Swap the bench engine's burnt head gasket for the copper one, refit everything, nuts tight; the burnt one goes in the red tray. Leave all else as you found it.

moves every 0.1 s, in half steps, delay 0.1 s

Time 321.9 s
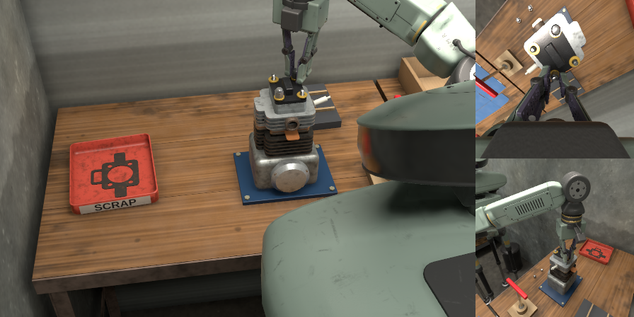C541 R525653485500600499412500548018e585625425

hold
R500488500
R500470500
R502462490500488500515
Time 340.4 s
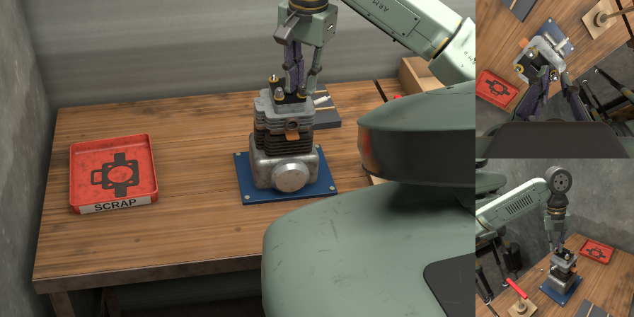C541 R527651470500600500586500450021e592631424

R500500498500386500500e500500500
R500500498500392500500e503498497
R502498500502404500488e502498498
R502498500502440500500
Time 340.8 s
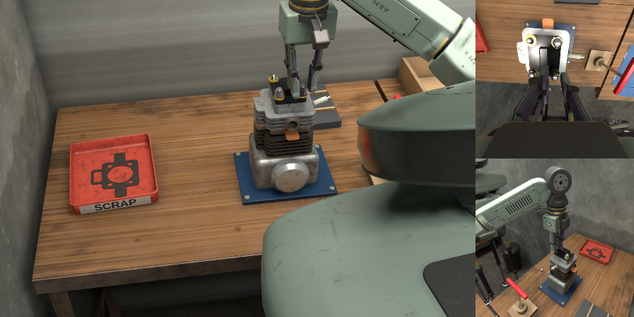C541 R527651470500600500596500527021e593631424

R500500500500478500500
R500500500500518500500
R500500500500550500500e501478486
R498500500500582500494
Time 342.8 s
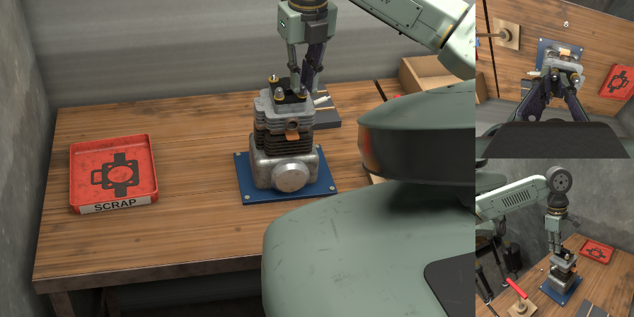C541 R526650471500600500403500476014e592621418

R502500500500614500500e500500498
R502500500500612500500e501494494
R502500498500614500500e501496496
R502500498500614500500e503506503
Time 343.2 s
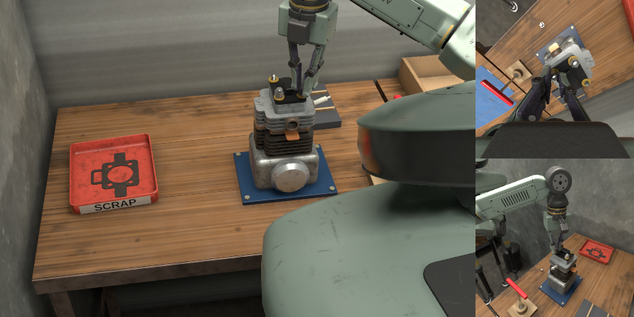C541 R527651471500600500417500556014e593621417

R502502498500612500500e502504502
R500502498500614500500e500500500
R500502498500608500500
R500500500500566500500
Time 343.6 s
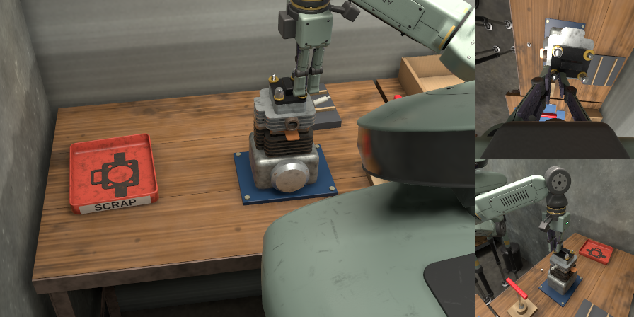C541 R527651470500600500485500599014e593622417

R500500500500526500500
hold
hold
R500500500500496500510
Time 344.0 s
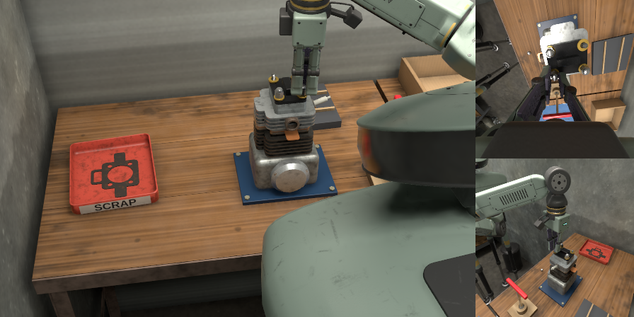C541 R527651470500600500505500600014e593619415

R500500500500490500507
R500500500500470500500e501516515
R498500502500444500500
R498502502500416500500
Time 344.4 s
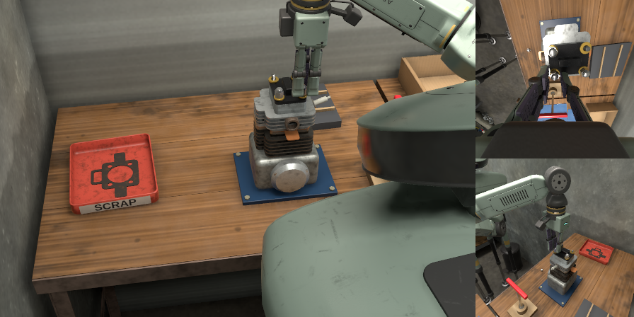C541 R527650470500600500489500599021e593621416

R500500500500398500500
R498500500500388500500
R498500500500388500500
R498500500500386498500
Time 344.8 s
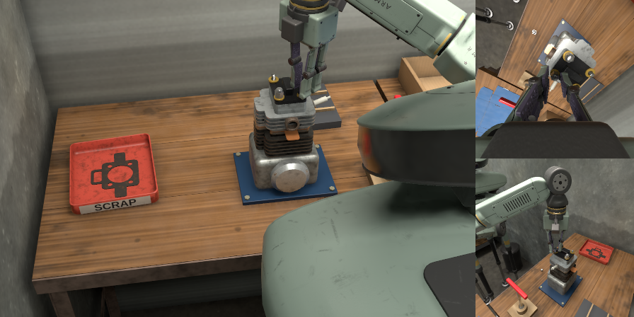C541 R527651471499600500424500566021e593627421

R500500500500388498500e496512509
R500500500500386500500e500500500
R500500500500386500500e500496498
R500500500500384500500e500498498
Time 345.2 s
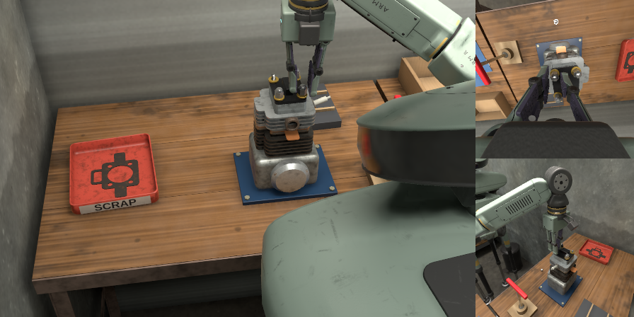C541 R527650471500600500401500488021e592631424

R500500500500388500500e500500500
R500500500500386500500e500500500
R500500500500386500500e500500500
R500500500500388500500e500500500
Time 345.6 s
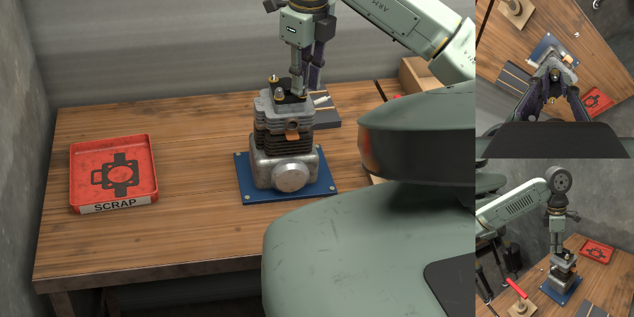C541 R527651471500600500442500419021e592631424

R500500500500386500500e500500500
R500500500500388500500e500500500
R500500500500386500500e500500498
R500500500500388500500e500500500
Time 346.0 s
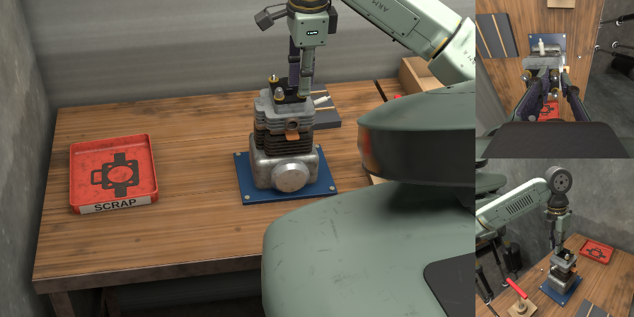C541 R527651471500600500521500402021e592631424

R500500500500386500500e502500498
R500500498500386500500e502500498
R500500498500386500500e500500500
R500500498500388500500e500500500
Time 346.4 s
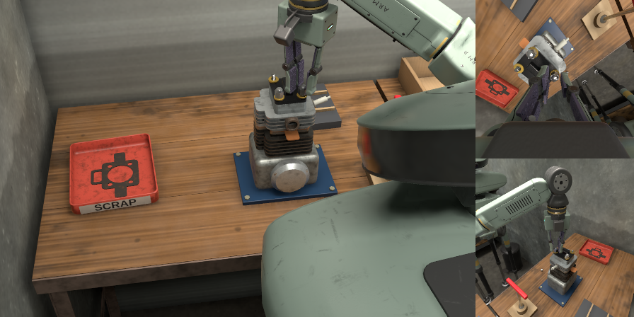C541 R527651470500600500587500451021e592631424

R500500498500390500500e500500500
R500500498500394500500e502500498
R502500500500406500488e503498497
R502500500500440500500
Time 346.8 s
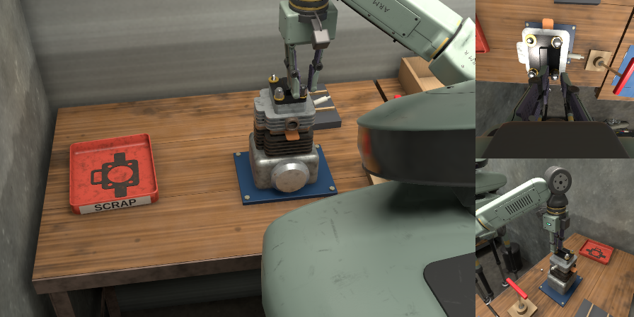C541 R527651470500600500596500527021e593631424

hold
R500500500500518500500
R500500500500550500500
R498500500500582500494
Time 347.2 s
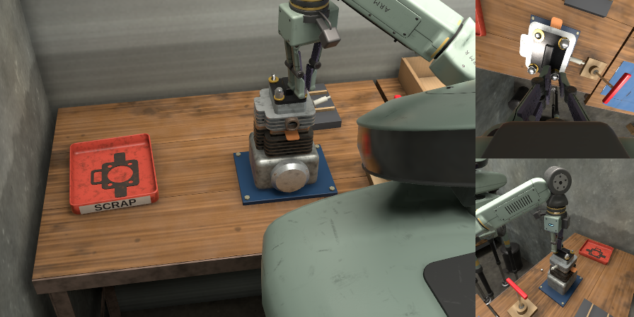C541 R527651470500600500594500534014e593631424

R498500500500604500500e502460474
R498500500500612500500
R498500502500612498500
R498500502500614498500e496482489
